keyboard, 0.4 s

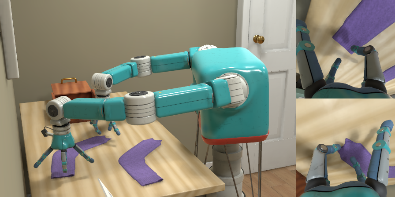R -198 638 1616, 0 100 0, -72 0 -69, 38, tips 0 -25 123, 93 0 112, 0 26 123, -93 0 111. L -301 636 1277, 0 100 0, -18 0 98, 38, tips 0 26 123, 97 0 108, 0 -25 124, -94 0 111. Base. Camera 680, -1 30 96, 100 2 0

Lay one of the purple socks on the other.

R> f29 w2 index -1 0 1 ring 1 0 1 L> a1 f29 w2
